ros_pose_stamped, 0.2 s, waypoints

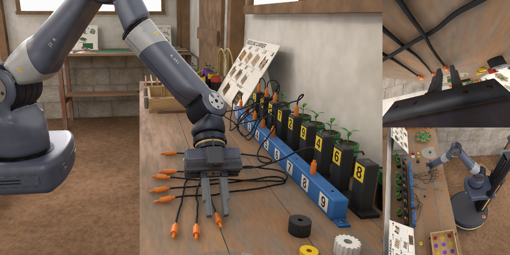R 515 -329 21, -1 -71 -71, 100 -1 -1, 21. Base. Camera 391 -924 373, 12 95 -30, 99 -12 0
pose: {position: {x: 0.5149, y: -0.3293, z: 0.0210}, orientation: {x: 0.653, y: 0.653, z: -0.276, w: 0.267}}
gripper: {position: 0.0207}
base: {forward: 0.0000, left: 0.0000, turn_left: 0.000}

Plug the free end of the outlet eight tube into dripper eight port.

pose: {position: {x: 0.5152, y: -0.3296, z: 0.0153}, orientation: {x: 0.653, y: 0.653, z: -0.275, w: 0.268}}
base: {forward: 0.0000, left: -0.0001, turn_left: 0.000}
